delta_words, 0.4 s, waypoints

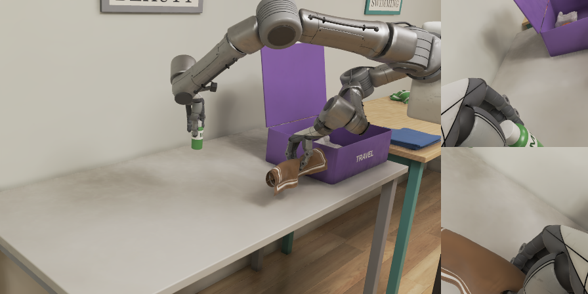R 290 549 1539, -2 100 -6, -70 2 71, 15, tips 17 39 132, 25 69 135, 6 72 135, -11 73 131. L -46 446 1521, 6 100 -1, -12 0 -99, 28, tips 15 -29 134, 25 -73 135, 7 -73 135, -11 -68 131. Base. Camera 667, 2 31 95, 100 -7 0

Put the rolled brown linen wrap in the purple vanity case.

R left 4 up 14 away 4 tipaway 0 close 15t500512496i499490497m500496499r500499500 L right 0 tipaway 0 close 15t502484496i498513496m500503499r500500500 B500499500
